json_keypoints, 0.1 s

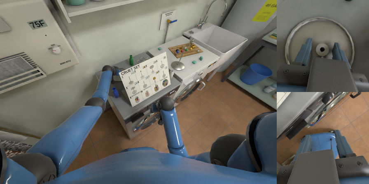R 392 -156 50, 26 5 -97, 0 -100 -5, 57. L 808 113 26, 60 -26 -76, -38 -92 1, 52. Base. Camera 102 -6 729, 56 -5 -83, -8 -100 0
{"right": {"points": [361.2, -161.4, 166.3, 391.8, -117.0, 52.4, 392.2, -194.0, 48.6]}, "left": {"points": [736.3, 143.5, 116.4, 794.7, 79.7, 25.9, 822.2, 145.8, 25.3]}, "base": [0.0, 0.0, 0.000]}

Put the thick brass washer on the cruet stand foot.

{"right": {"points": [361.2, -161.4, 167.0, 391.7, -117.1, 53.0, 392.1, -194.0, 49.2]}, "left": {"points": [735.4, 143.5, 114.9, 801.6, 98.3, 24.3, 813.7, 127.4, 24.1]}, "base": [0.0, -0.2, 0.000]}
